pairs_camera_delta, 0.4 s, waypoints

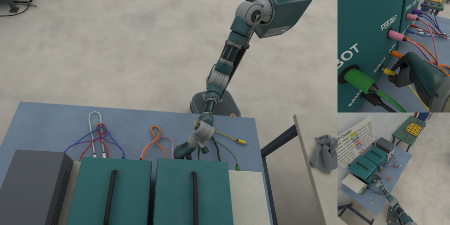R 68 265 1063, 7 85 52, -99 11 -5, 5, tips 16 33 124, 16 61 125, 7 45 63, -10 43 56, -22 42 51. Base. Camera 1108, 8 -48 -87

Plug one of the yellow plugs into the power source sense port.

position x=-2 y=+5 z=-3 grip=-5 thumb thumb_x=+0 thumb_y=+12 thumb_z=-4 index index_x=+2 index_y=-13 index_z=-4 middle middle_x=+0 middle_y=+0 middle_z=+0 ring ring_x=+0 ring_y=+0 ring_z=+0 little little_x=+1 little_y=-1 little_z=+1 | base forward=+0 left=+0 turn_left=+0.0
